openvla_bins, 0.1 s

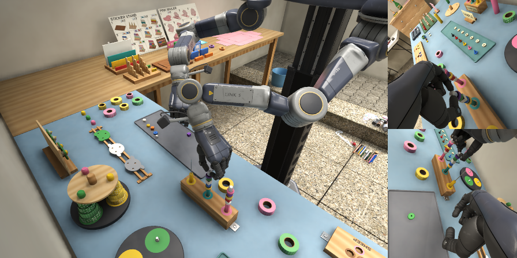R -30 -24 842, 0 80 59, 6 59 -80, 11, tips 17 28 106, 18 65 108, 7 43 74, -10 40 66, -21 39 60. L 46 128 646, 1 80 60, -59 -48 65, 3, tips 18 -33 106, 18 -59 108, 6 -43 74, -10 -40 66, -21 -40 59. Base. Camera 1444, 0 -79 -62

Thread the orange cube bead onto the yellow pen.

128 128 128 128 128 128 29 128 128 128 128 128 128 128 128 128 128 128 128 128 128 128 128 128 128 128 128 128 0 128 127 127 128 129 127 129 128 126 128 128 126 128 128 126 128 128 128
